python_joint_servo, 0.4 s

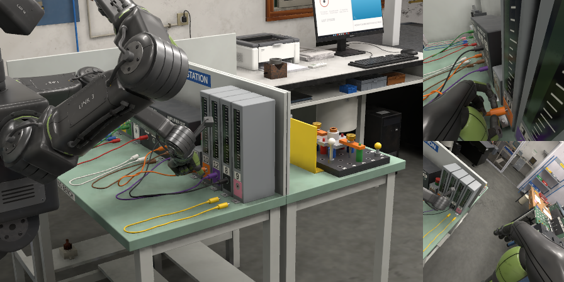R joints 142 49 -78 120 111 -105 75, 302 -167 440, 0 0 -100, 100 0 0, 96, tips 15 -12 123, 21 106 124, 4 106 125, -13 107 122, -28 104 102. L joints 89 16 -117 76 -127 88 -11, 620 185 33, 52 1 -85, -1 -100 -2, 1, tips 18 -35 106, 25 -58 109, 7 -44 71, -10 -40 63, -21 -40 57. Torso joints 379. Base. Camera -263 -1325 710, 50 81 -31, 85 -53 -3
right.servo_j([2.481, 0.864, -1.355, 2.101, 1.940, -1.834, 1.306])
right.gripper.move(0.096)
right.move_thumb(0.015, -0.012, 0.123)
right.move_index(0.021, 0.106, 0.124)
right.move_middle(0.004, 0.106, 0.125)
right.move_ring(-0.013, 0.107, 0.122)
right.move_little(-0.028, 0.104, 0.102)
left.servo_j([1.545, 0.285, -2.039, 1.319, -2.218, 1.538, -0.184])
left.gripper.move(0.001)
left.move_thumb(0.018, -0.035, 0.106)
left.move_index(0.025, -0.058, 0.109)
left.move_middle(0.007, -0.044, 0.071)
left.move_ring(-0.010, -0.040, 0.063)
left.move_little(-0.021, -0.040, 0.057)
torso.move(0.379)
base.move(0.000, 0.000, 0.000)

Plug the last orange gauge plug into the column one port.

right.servo_j([2.482, 0.863, -1.354, 2.102, 1.941, -1.835, 1.307])
left.servo_j([1.546, 0.283, -2.038, 1.318, -2.220, 1.535, -0.185])
left.gripper.move(0.000)
left.move_thumb(0.019, -0.048, 0.099)
left.move_index(0.021, -0.046, 0.101)
left.move_middle(0.007, -0.044, 0.067)
left.move_ring(-0.010, -0.040, 0.059)
left.move_little(-0.021, -0.040, 0.054)
